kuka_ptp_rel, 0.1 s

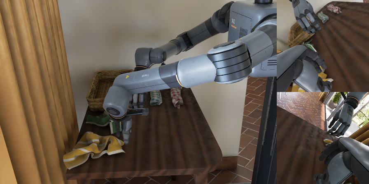R joints 38 47 -52 114 63 -58 -7, 513 -31 108, 0 0 -100, 36 93 0, 33, tips 17 22 123, 26 72 125, 6 71 124, -15 72 121. L joints 70 61 -83 85 127 -52 -71, 578 183 87, 0 0 -100, 1 100 0, 31, tips 17 -23 124, 26 -71 125, 6 -70 124, -15 -71 121. Torso joints 658. Base. Camera 537 1063 648, -1 -92 -40, -100 3 -4

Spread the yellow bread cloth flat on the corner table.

R: PTP_REL {A1 0.52, A2 -0.33, A3 -0.06, A4 -0.71, A5 0.94, A6 -0.13, A7 -1.30}
R: GRIP(32.8)
L: PTP_REL {A1 0.12, A2 -2.37, A3 0.24, A4 -3.21, A5 0.31, A6 -2.45, A7 -3.06}
L: GRIP(31.3)
SET_torso({t1 -0.8})
